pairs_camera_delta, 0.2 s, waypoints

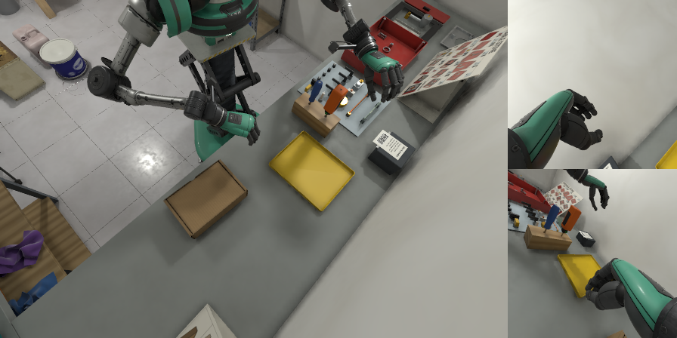R -11 -119 806, 26 36 90, 96 0 -28, 0, tips 15 42 124, 21 53 125, 4 50 125, -12 51 121, -28 53 109. L 385 -221 722, 22 90 37, -29 -30 91, 29, tips 15 -25 125, 21 -68 126, 4 -69 125, -13 -70 122, -27 -72 109. Base. Camera 1673, 6 -38 -92

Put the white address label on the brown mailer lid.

R: position x=+0 y=+0 z=+0 rotation rx=+0.4 ry=-0.1 rz=+0.0 thumb thumb_x=+1 thumb_y=+3 thumb_z=-1 index index_x=+0 index_y=-4 index_z=-1 middle middle_x=+0 middle_y=-2 middle_z=-1 ring ring_x=+0 ring_y=+1 ring_z=+0 little little_x=+0 little_y=+1 little_z=+0 | L: position x=-1 y=+0 z=+0 rotation rx=+0.5 ry=+0.1 rz=+0.1 grip=+1 thumb thumb_x=+0 thumb_y=+0 thumb_z=+0 middle middle_x=+0 middle_y=+0 middle_z=+0 ring ring_x=+0 ring_y=+1 ring_z=+0 little little_x=+0 little_y=+0 little_z=+0 | base forward=+3 left=+77 turn_left=-2.5
